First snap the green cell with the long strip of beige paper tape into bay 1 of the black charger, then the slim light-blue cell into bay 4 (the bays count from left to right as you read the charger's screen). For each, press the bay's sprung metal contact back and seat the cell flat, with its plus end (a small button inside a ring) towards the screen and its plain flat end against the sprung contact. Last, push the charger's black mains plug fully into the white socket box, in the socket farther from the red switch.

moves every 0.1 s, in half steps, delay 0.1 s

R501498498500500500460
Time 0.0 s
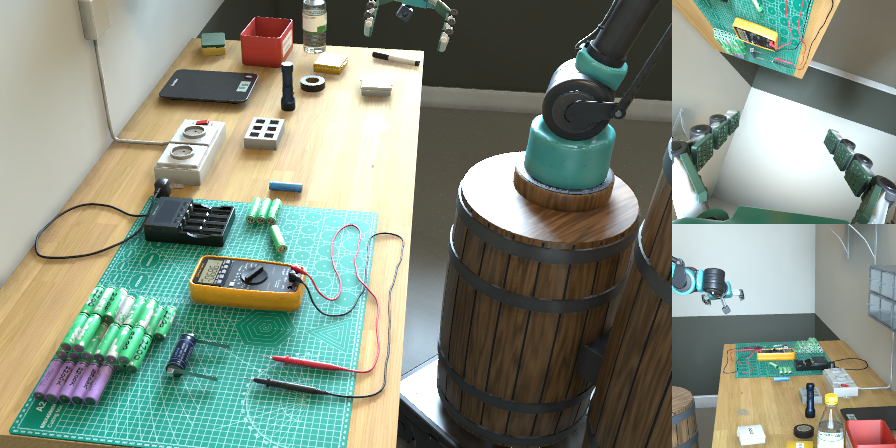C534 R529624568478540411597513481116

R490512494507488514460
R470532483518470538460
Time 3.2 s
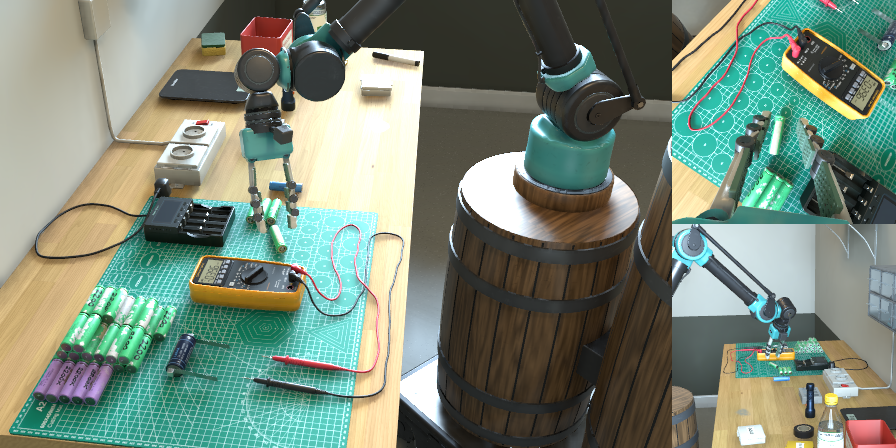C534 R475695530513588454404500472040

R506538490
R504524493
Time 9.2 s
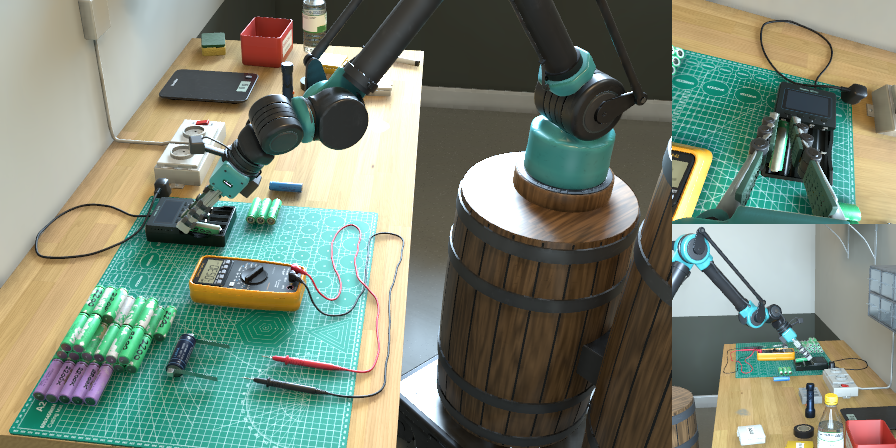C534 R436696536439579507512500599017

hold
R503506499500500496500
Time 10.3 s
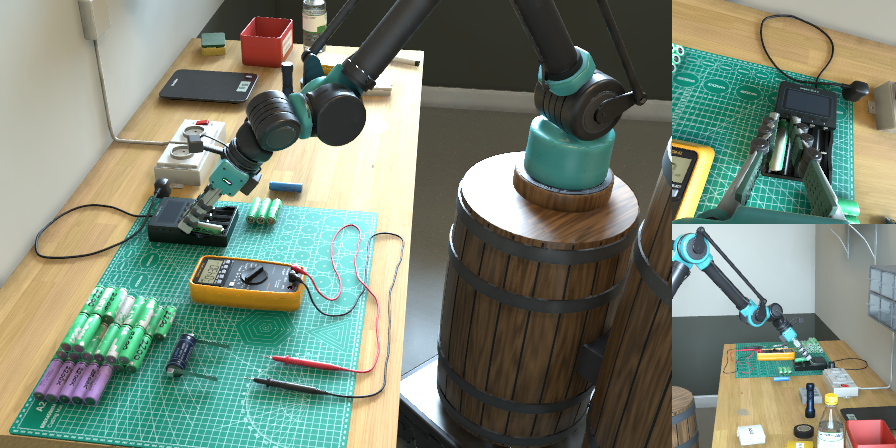C534 R437695536440579507512500599017

hold
hold
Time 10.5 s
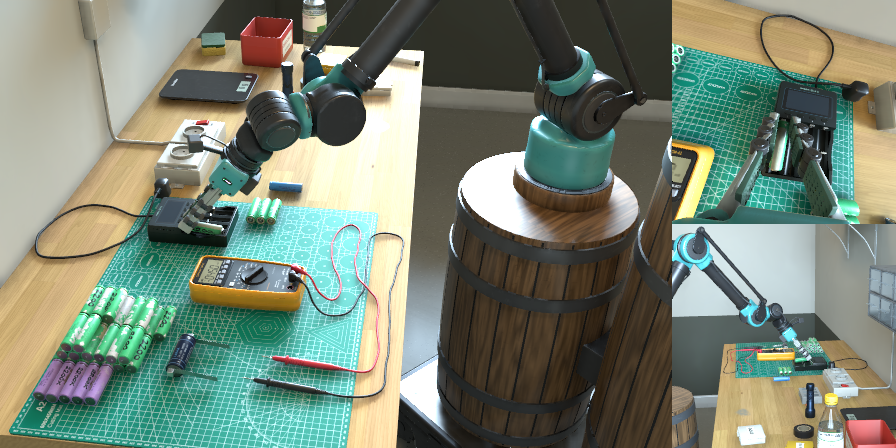C534 R437695536440579507512500599019

R503498499
hold
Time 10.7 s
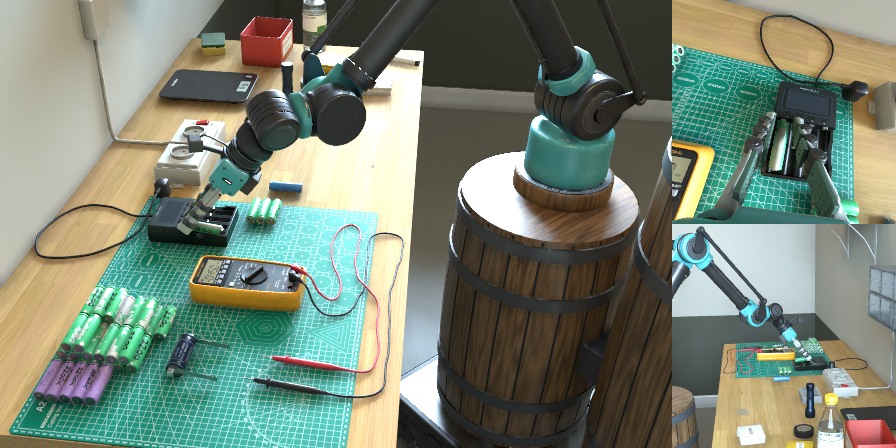C534 R437695536440579507512500599026

R503492499
R503480499499500497500
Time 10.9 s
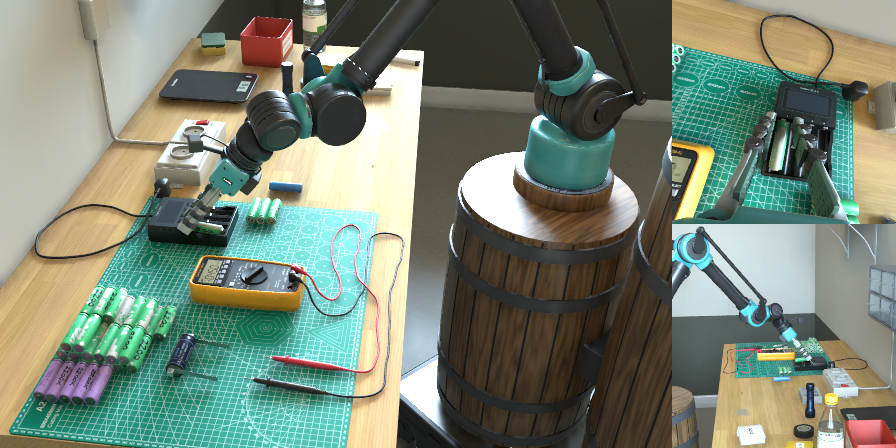C534 R437695536440579507512500599026

R505472503
R509474513
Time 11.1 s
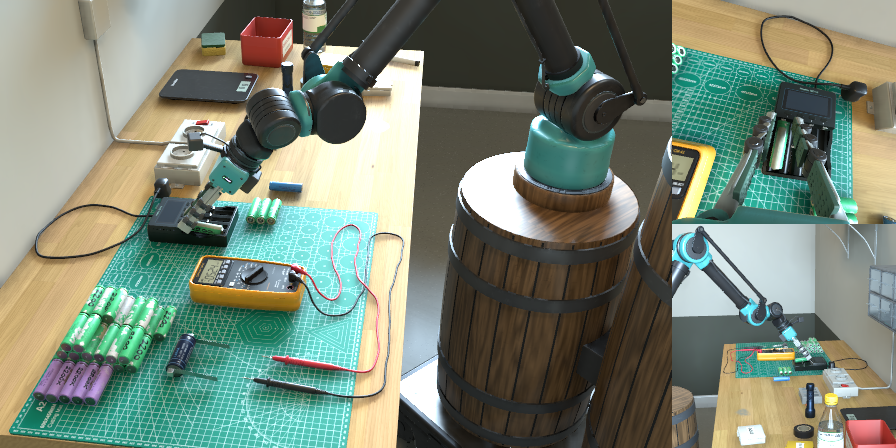C534 R437693536441580507512500599026

R511482519
R512490522
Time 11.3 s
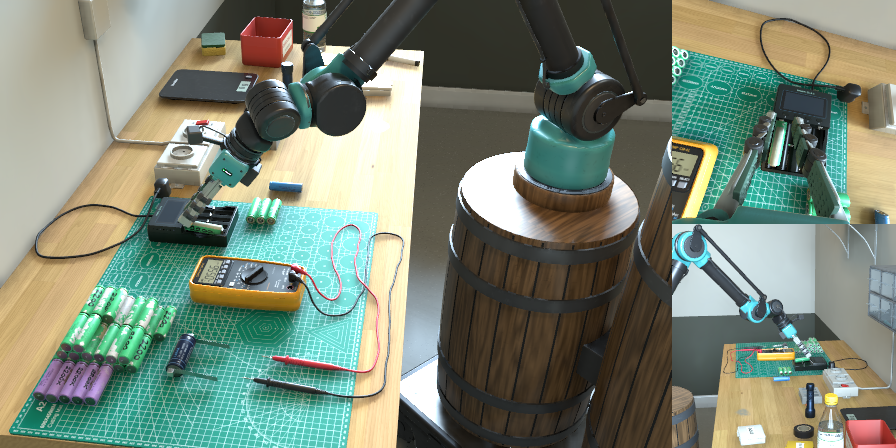C534 R438691538441580507512500599026

R512498518
R508506510
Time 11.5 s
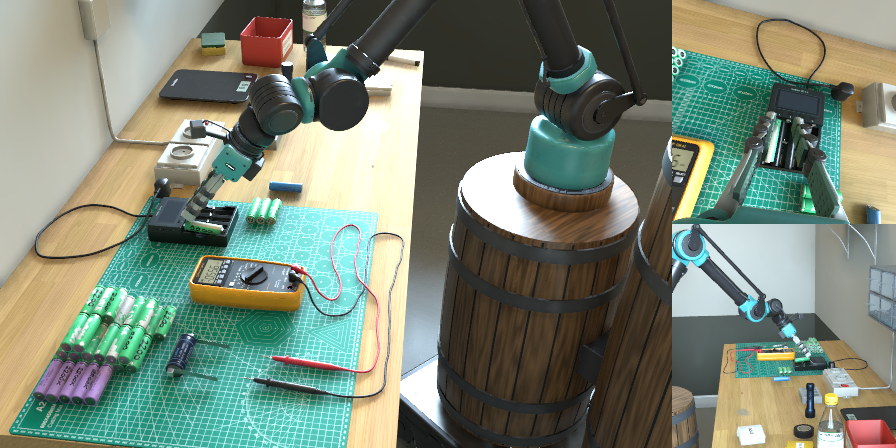C534 R439690540441580507512500599026

R503514502
R501520498
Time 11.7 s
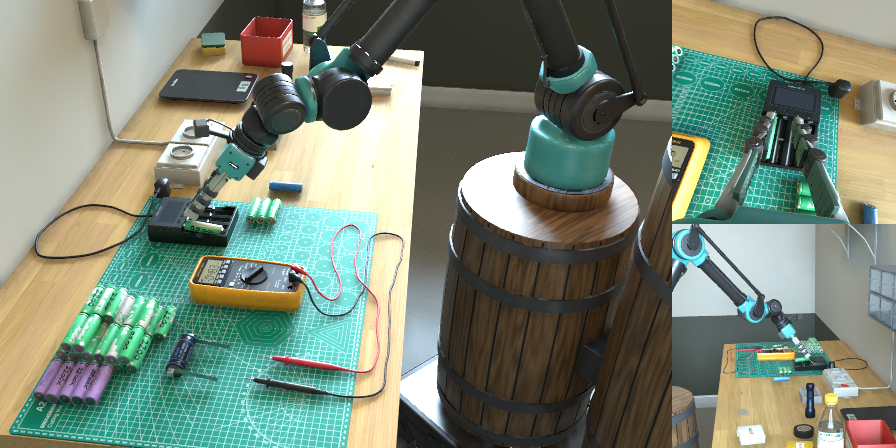C534 R439692540441580507512500599026

R501518498
R502510501
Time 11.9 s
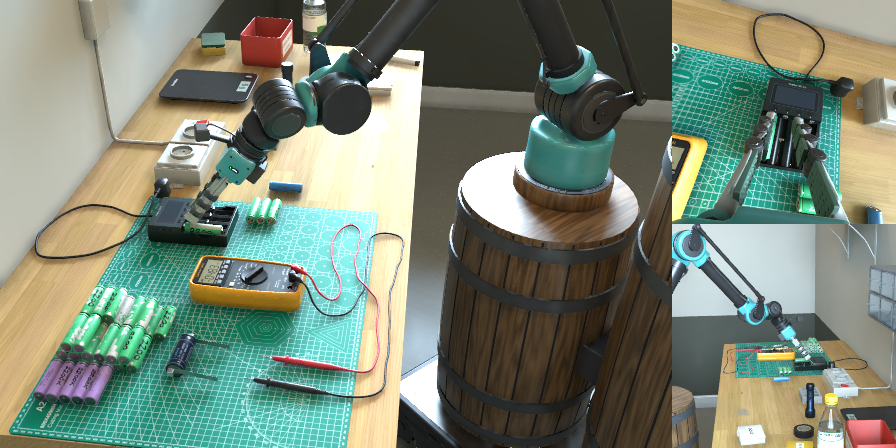C534 R439694540440580507512501599026

hold
hold
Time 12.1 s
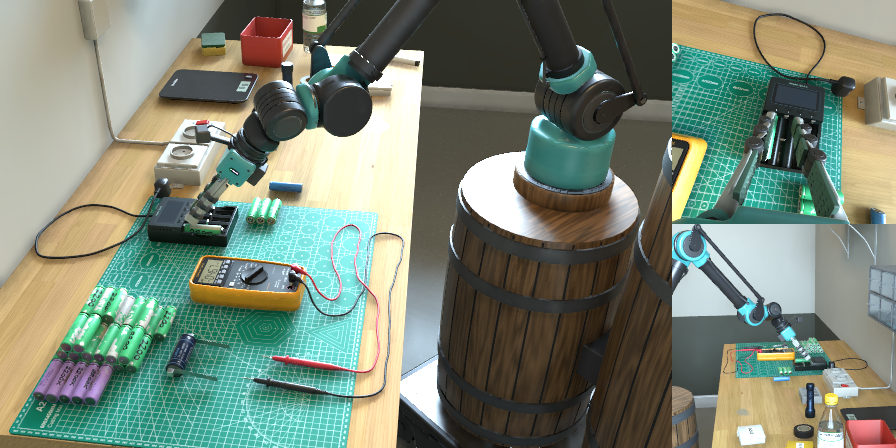C534 R439694540440580506512501599026

R505484503502500497514
R509460508
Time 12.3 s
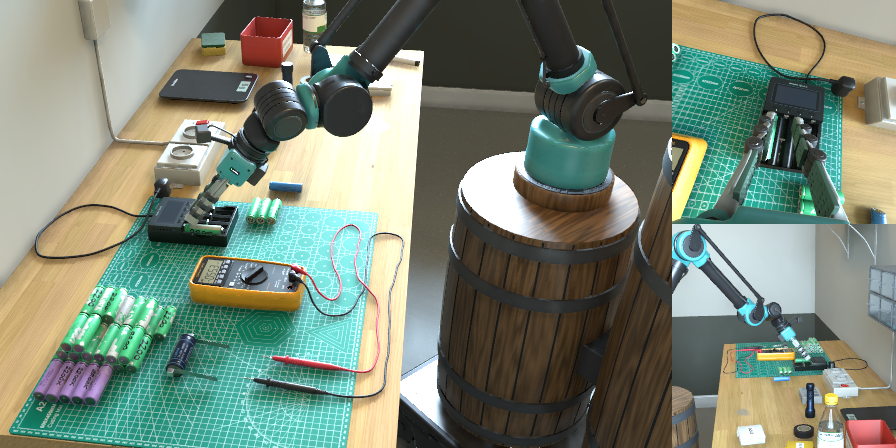C534 R439693540440580506512501599026

R523442520502500497500
R539442535502500494500
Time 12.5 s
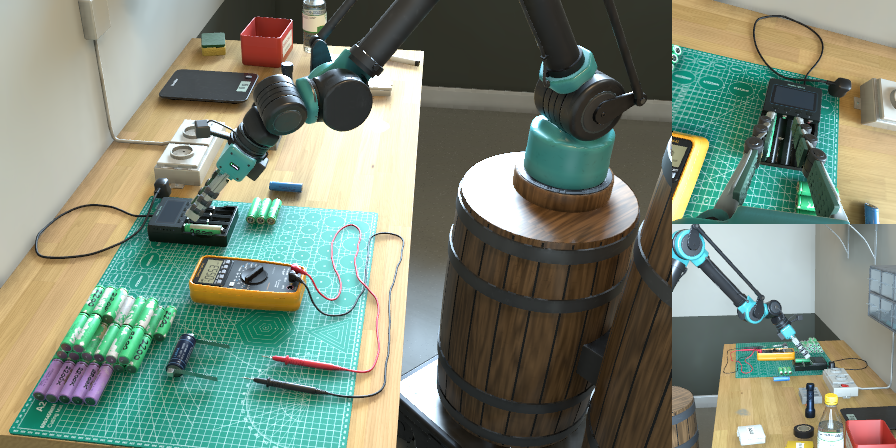C534 R440688541441580507512500599026

R561462553500498493500
R575484568500498493500
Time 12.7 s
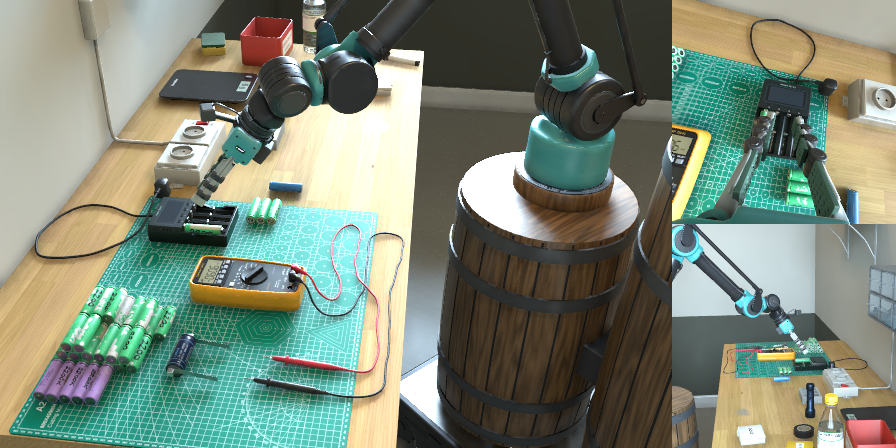C534 R445683546443582507512500599035

R584496576500498493500
R586498577501498491500
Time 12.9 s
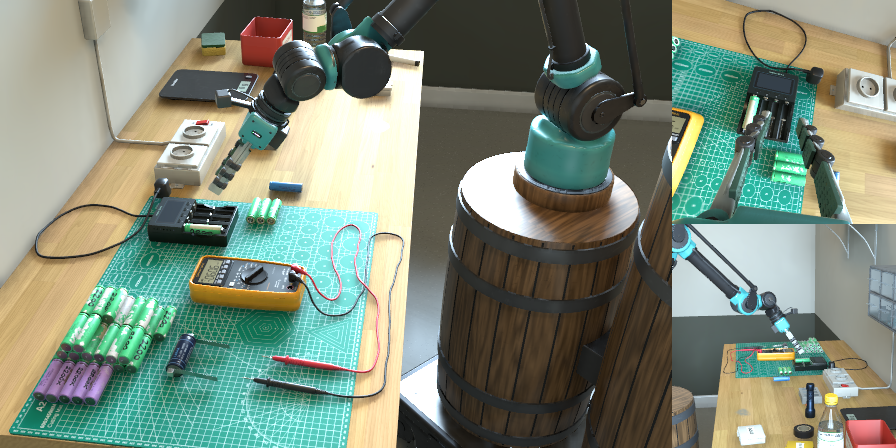C534 R454682554445584506511500599040

R586496577499500490500
R584500573499502490500
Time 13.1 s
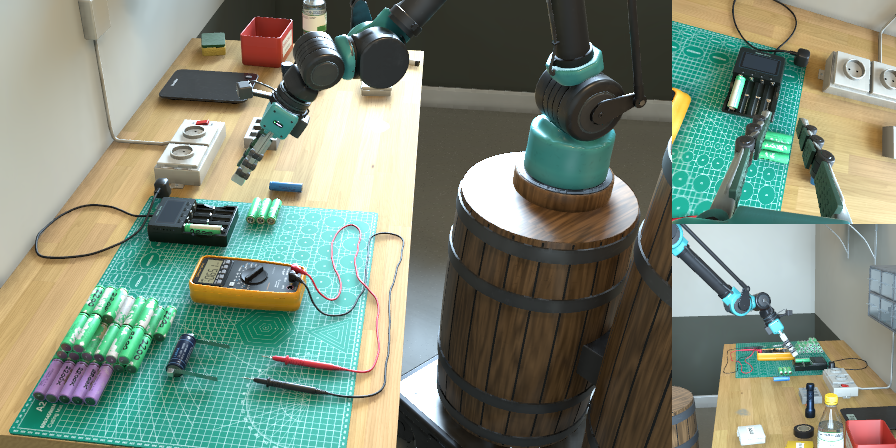C534 R463682562448585506510499599040

R568512568500502493500
R548526559499504494500
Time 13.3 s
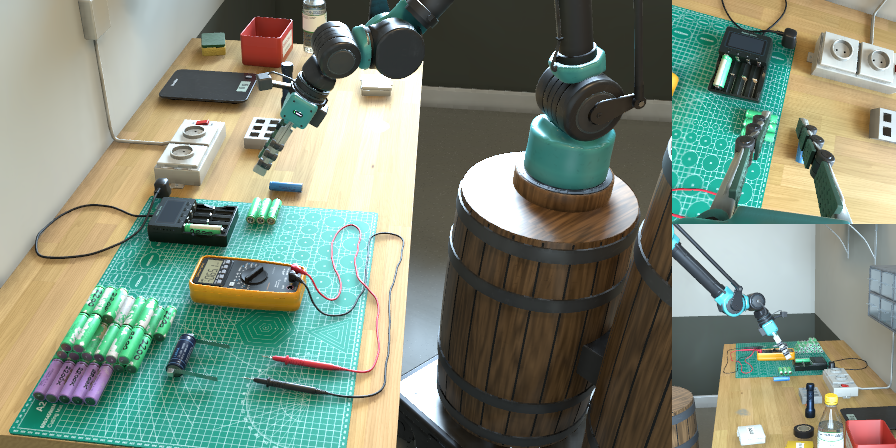C534 R472683571451587506511500599040

R525540547499504494500
R507542533500504496500
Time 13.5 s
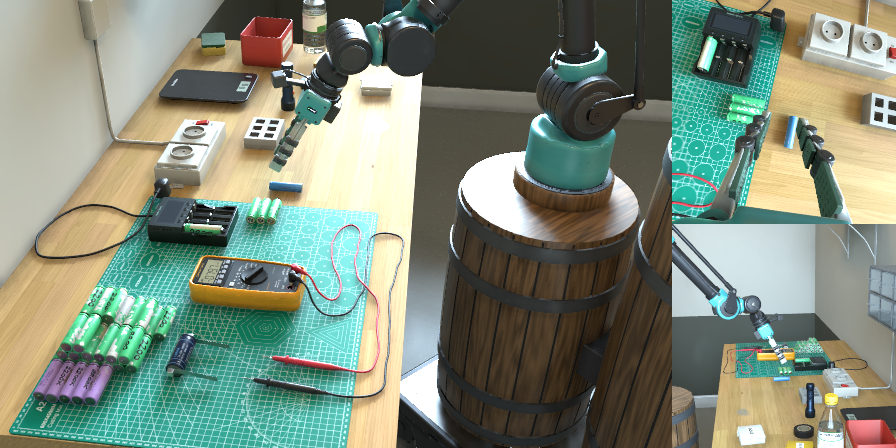C534 R476686577452588505512500599040

R499526516
R500508504
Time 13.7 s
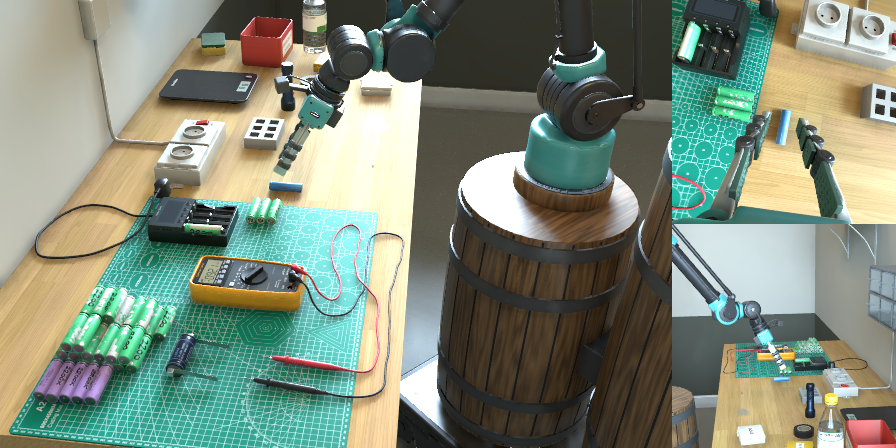C534 R476691580453588506513500599040

hold
hold
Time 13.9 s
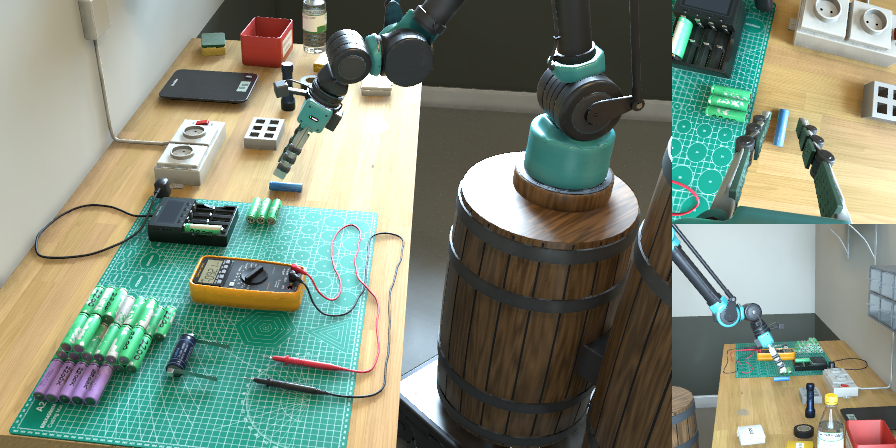C534 R476692580454588506513500599040

R488520504
R474542507
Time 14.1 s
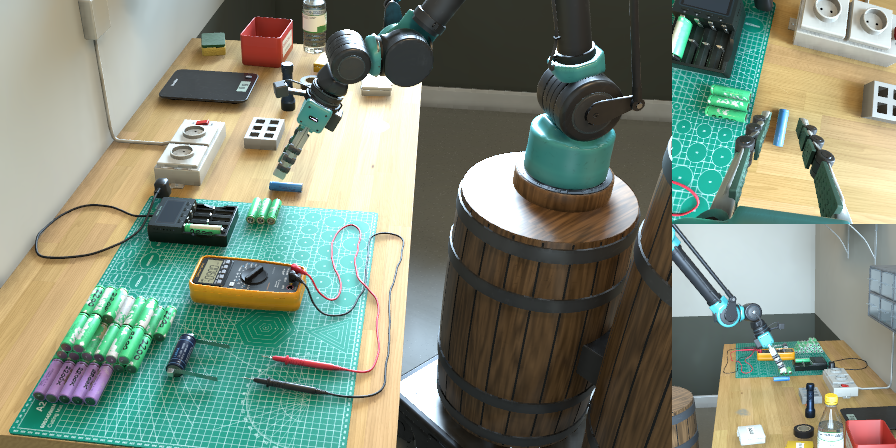C534 R476692580454588506513500599040

R471546505
R480534501
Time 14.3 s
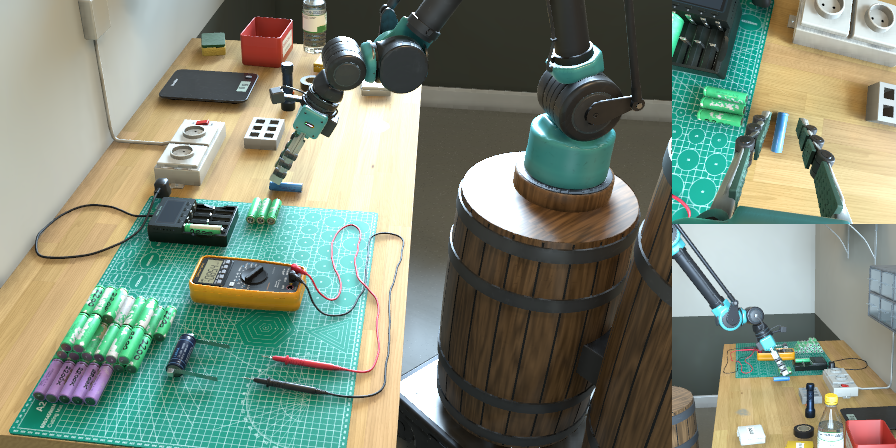C534 R472698581454588506513500599040

R492516502
hold
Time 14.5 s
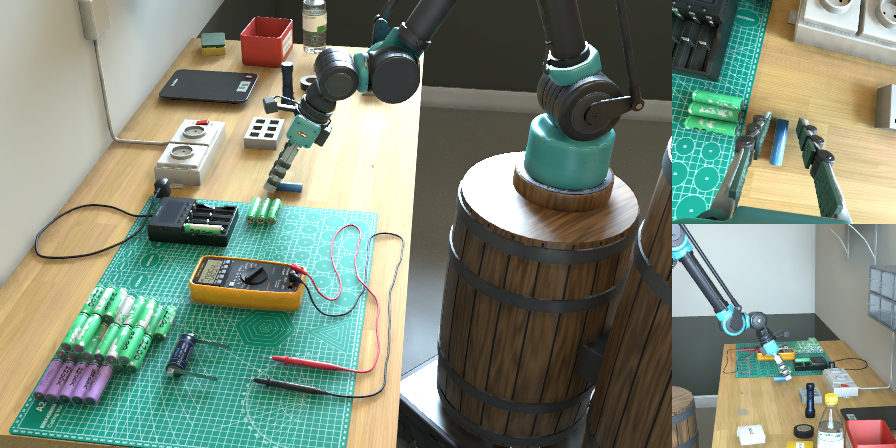C534 R470701581454588506513500599040

hold
hold
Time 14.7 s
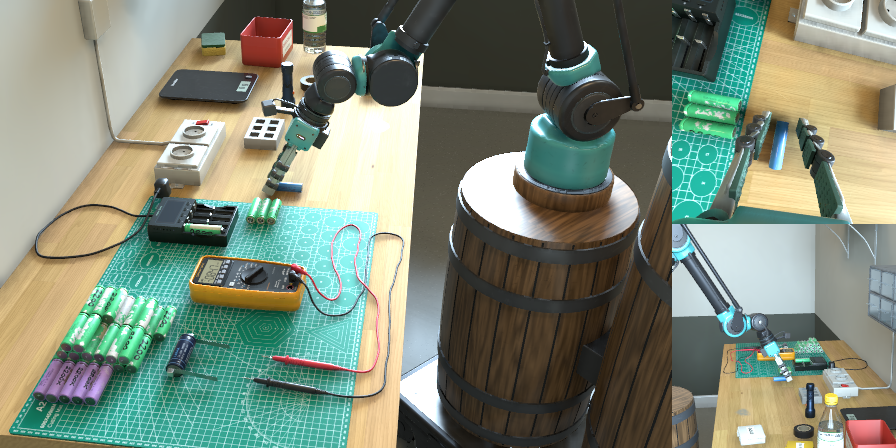C534 R470702581454588506513500599040

R503498499500498500460
hold
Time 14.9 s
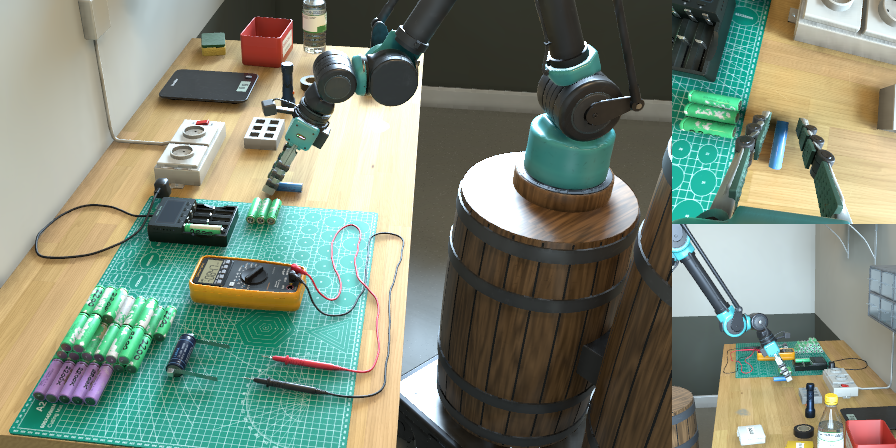C534 R470702581454588506513500599040

R500496500
hold
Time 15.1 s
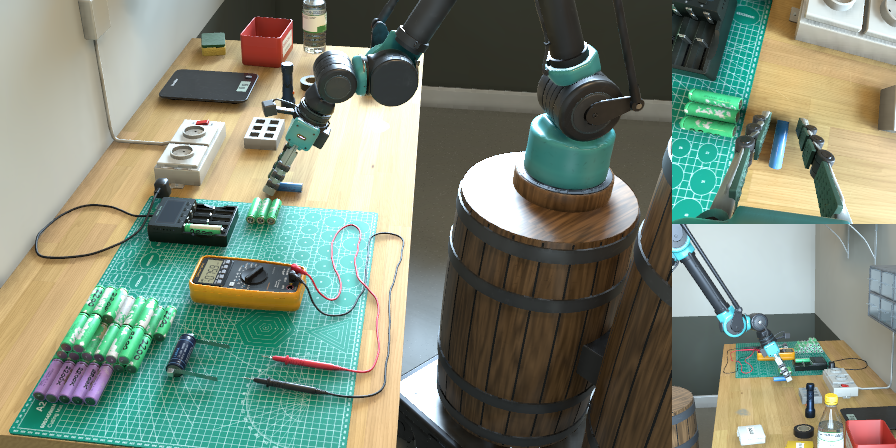C534 R470702581454588506512500599034

hold
hold
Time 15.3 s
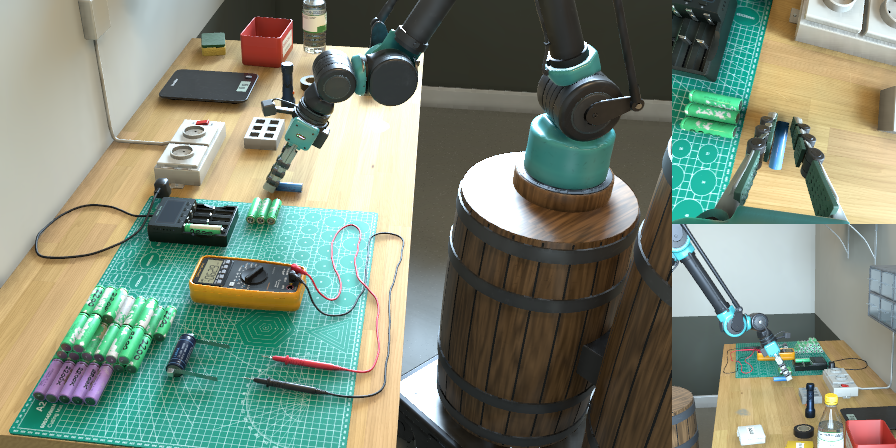C534 R470702581454588506512500599018

hold
hold
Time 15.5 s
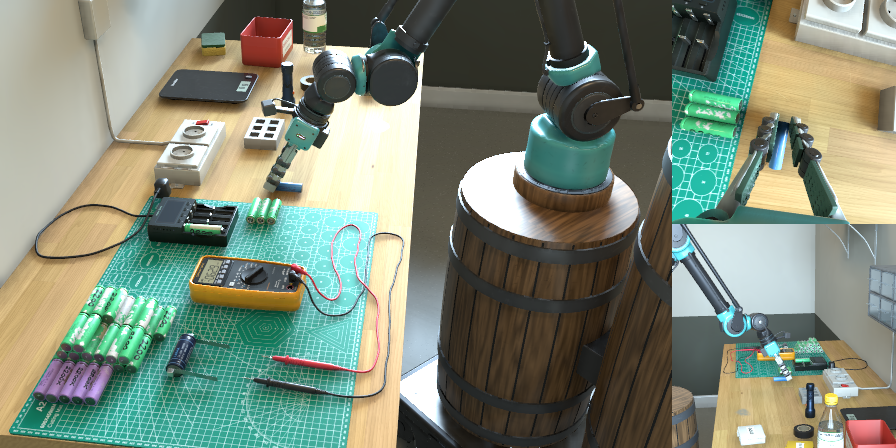C534 R470702581454588506512500599017

R503492499
R501470498
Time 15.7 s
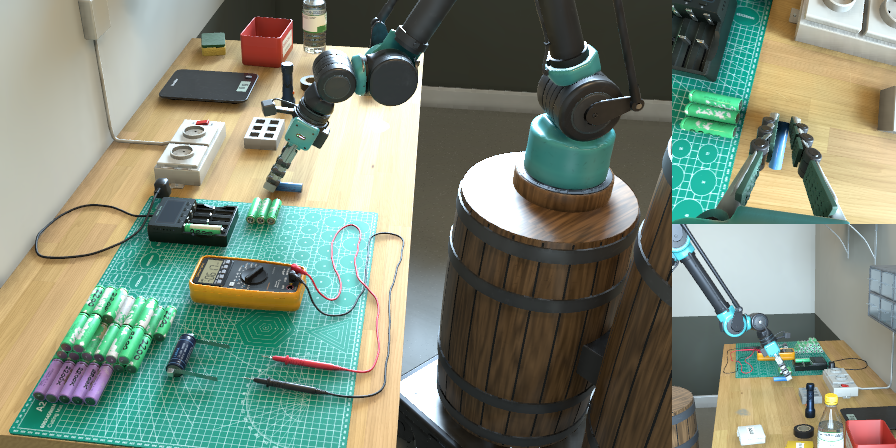C534 R470701581454588506512500599017

R495446497
R483428489501500503500
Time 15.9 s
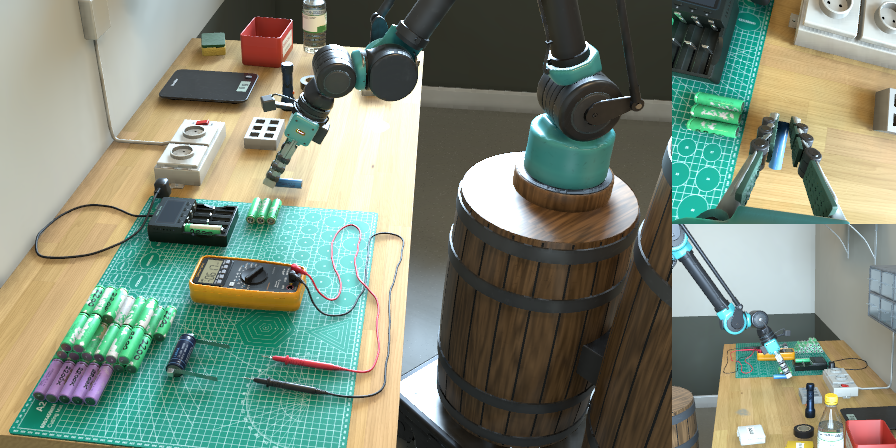C534 R469696581454589506512500599017

R469422478500500507500
R443444459502500511500
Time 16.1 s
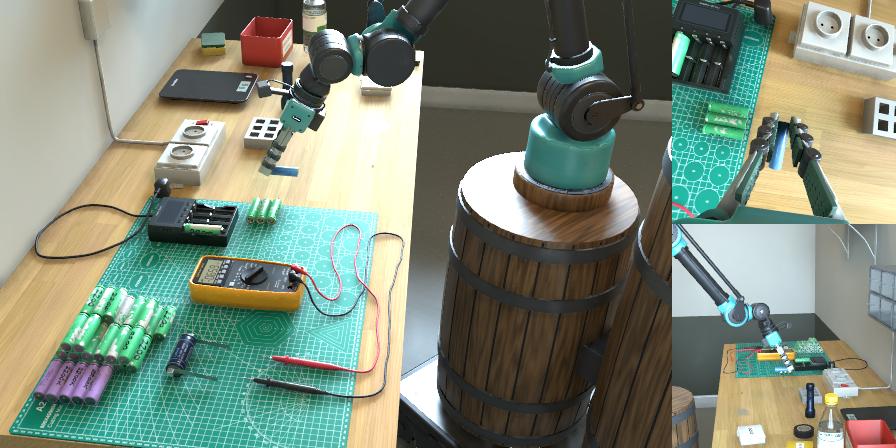C534 R466688578453588506513500599017

R415472443503498514500
R400490433504498517500
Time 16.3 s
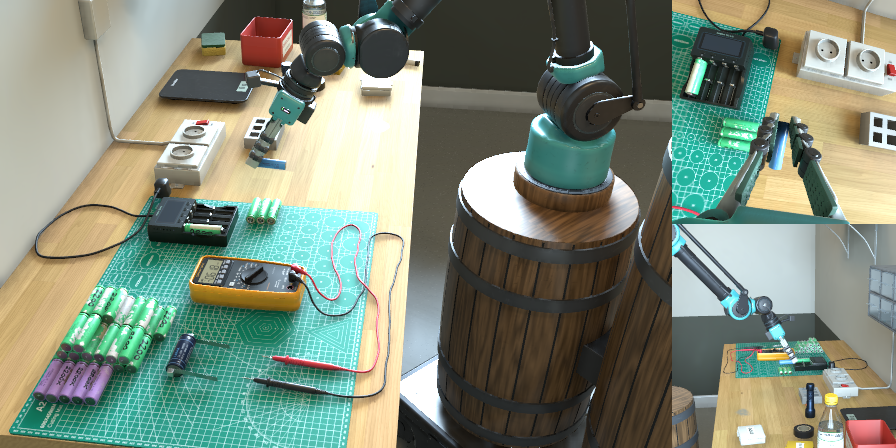C534 R457684572449586507512499599017

R401496432501498517500
R410498437499498516500
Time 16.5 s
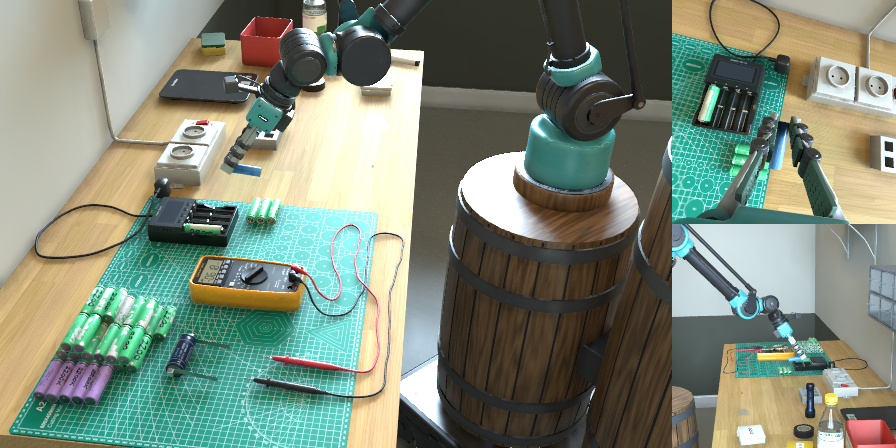C534 R446684565444582508512499599017

R420498444500500514500
R432496454500500512500
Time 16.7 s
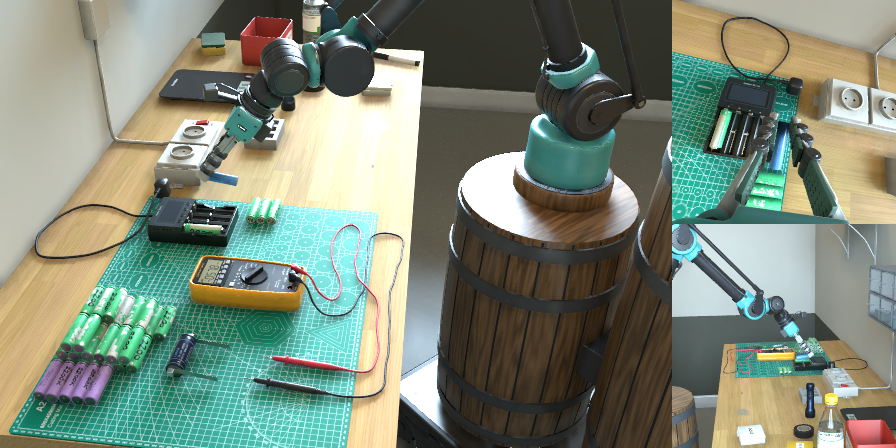C534 R437684558440580508512499599017

R447496464501500510500
R472498480
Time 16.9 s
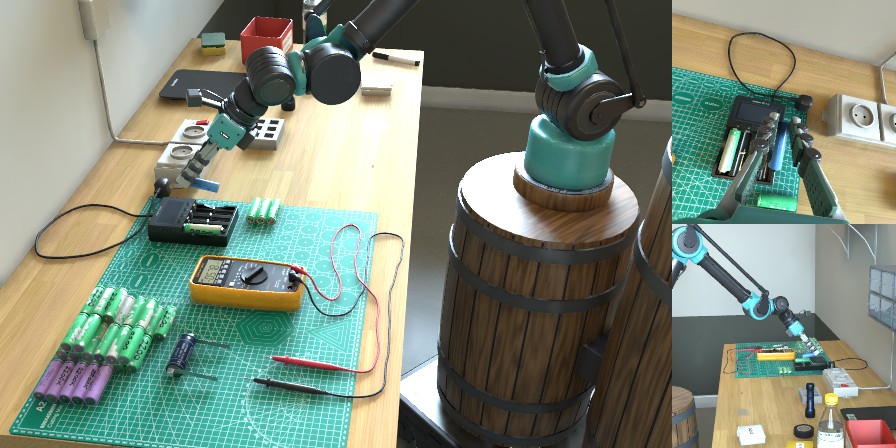C534 R431684554437578508512499599017

R493498493
hold
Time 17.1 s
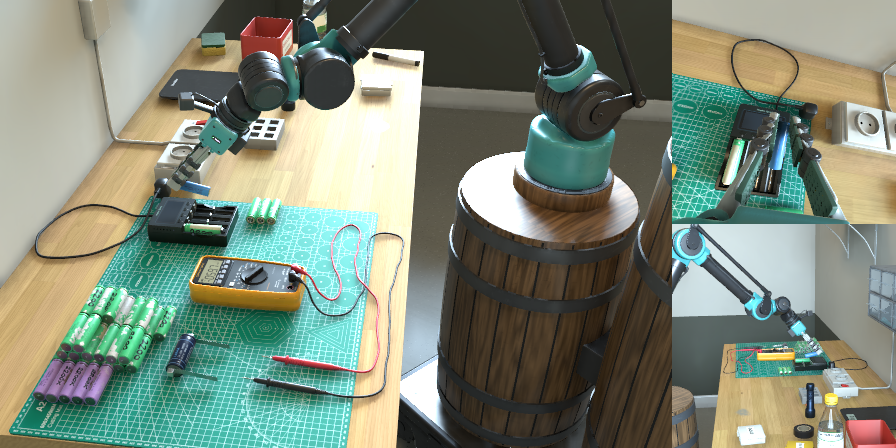C534 R430684553437577508512499599017

R502496501
R502498501500500504500
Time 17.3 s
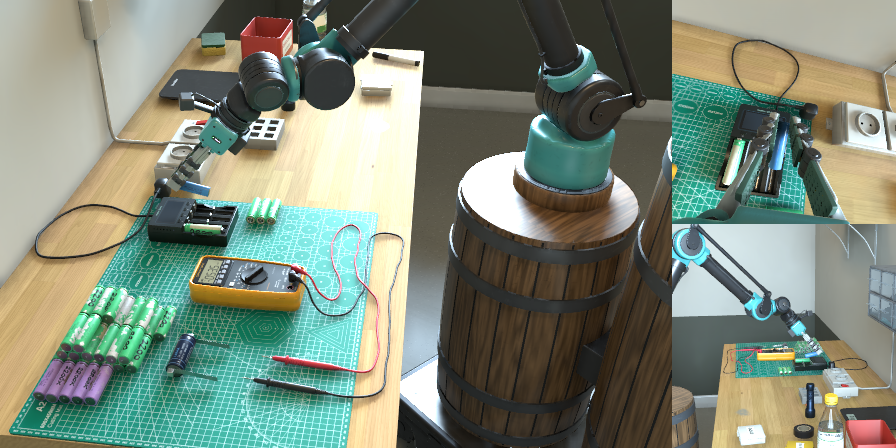C534 R430684553437577508512500599017

R504502500501500517500
R507508500503500528500
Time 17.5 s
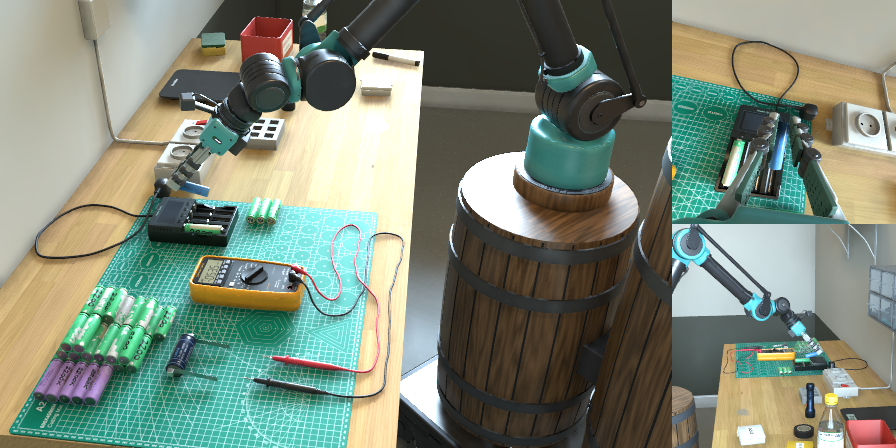C534 R430685553432573508512500599017

R510514499503500528500
R511522498501498520500
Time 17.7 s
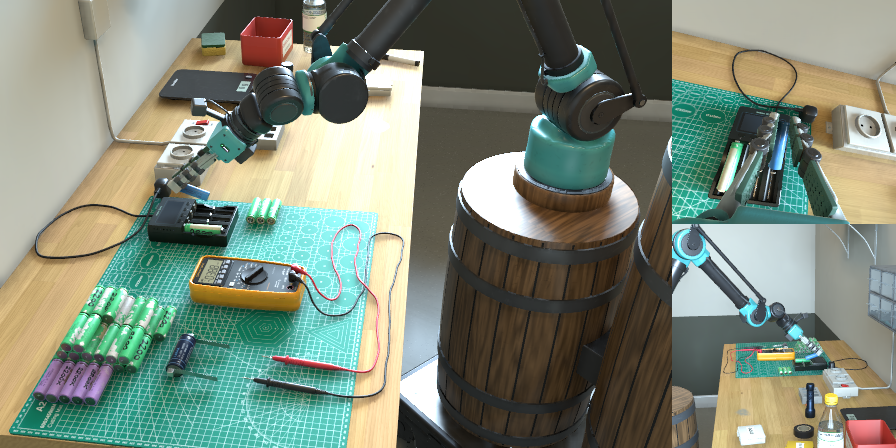C534 R430687553425565509512500599017

R514522500501498510500
R517516499502500501500
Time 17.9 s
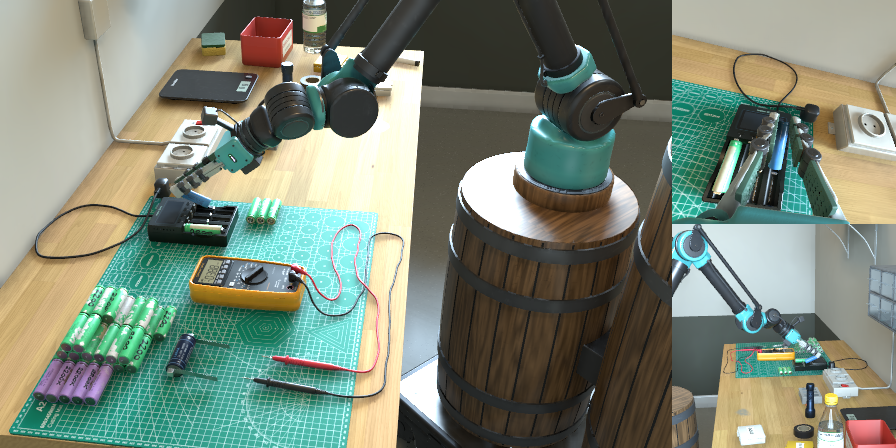C534 R432690553422561508511501599017

R523512498500500496500
R525512497500500493500
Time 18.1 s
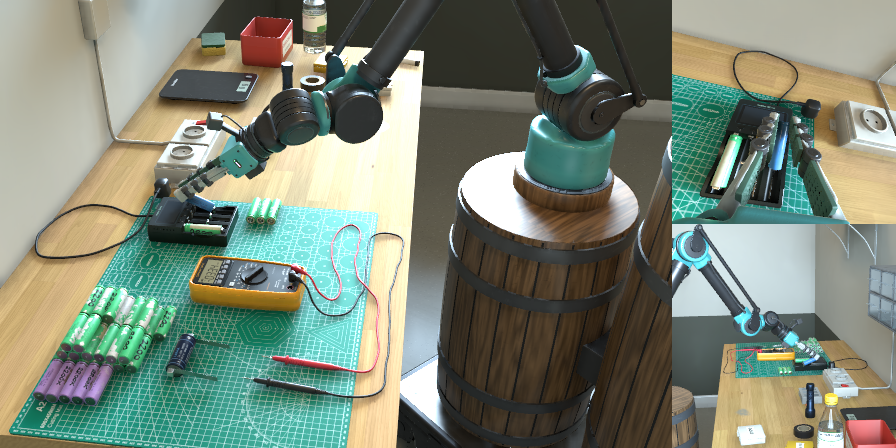C534 R434691553422562509511500599017

R525514497499500490500
R521514497497502486500
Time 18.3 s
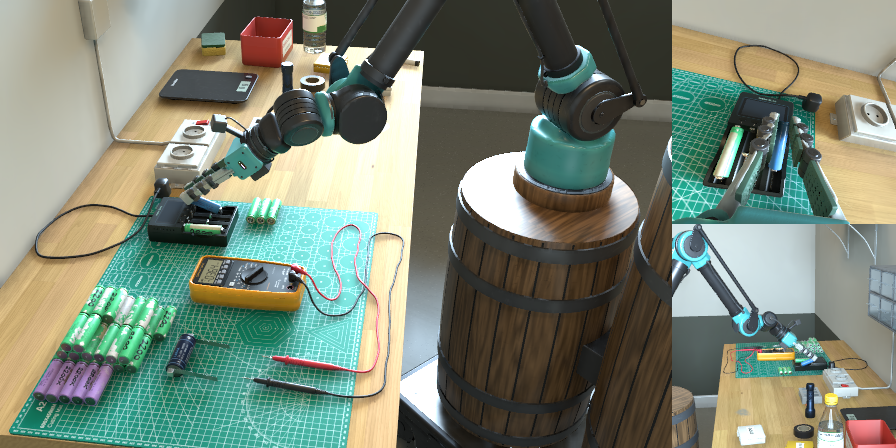C534 R436692553424564508511500599017

R516514498498502484500
R511516498497500482500
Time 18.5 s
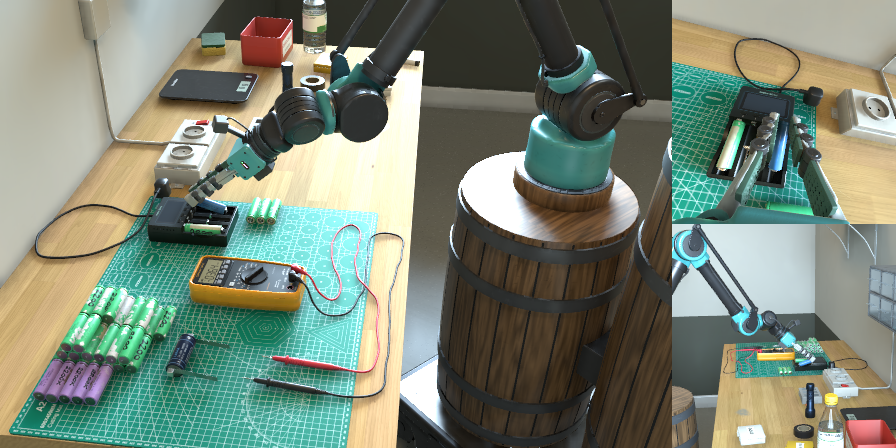C534 R438693552427567509512500599017

R511520498496500476500
R508524498496500473500
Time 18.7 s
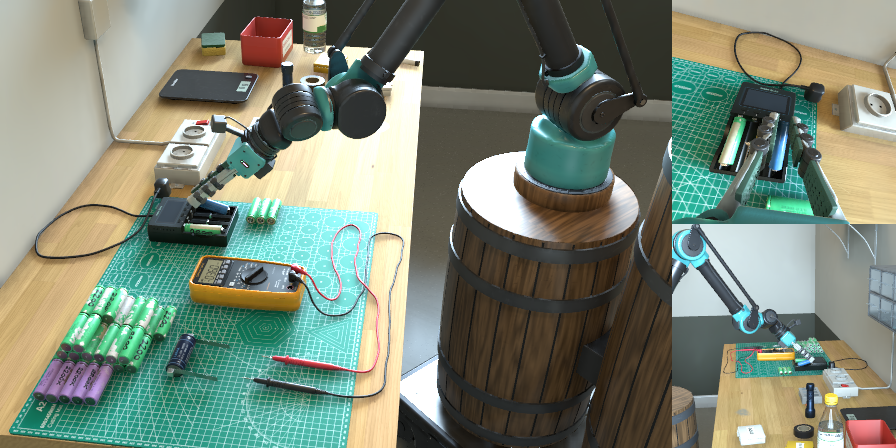C534 R439695552432573508512500599017

R507512500497500479500
R510514499497500482500
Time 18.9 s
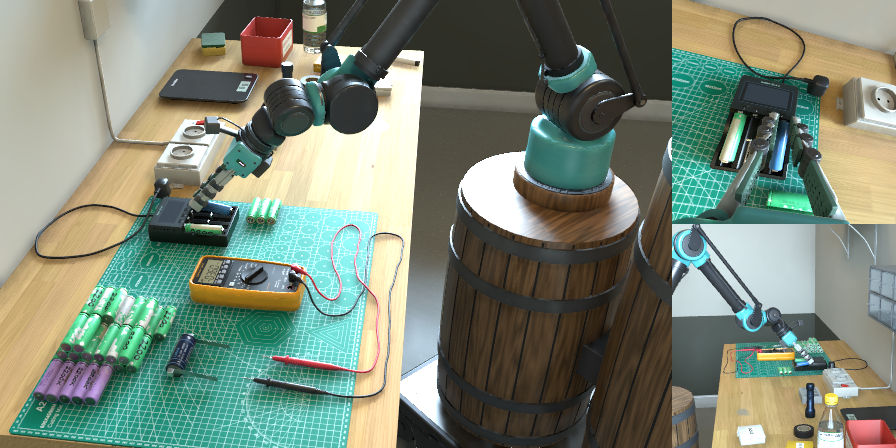C534 R439695552437577507511500599017

R510512499497500486500
hold
